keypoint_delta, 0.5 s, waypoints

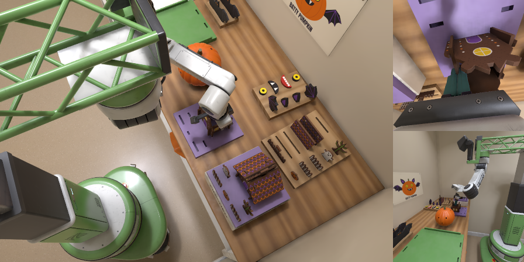R 101 996 432, 23 97 11, -45 0 90, 5. Base. Camera 1076, 0 93 37, 100 0 0

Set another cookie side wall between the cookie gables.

R500503500507499487493499513 B500500500
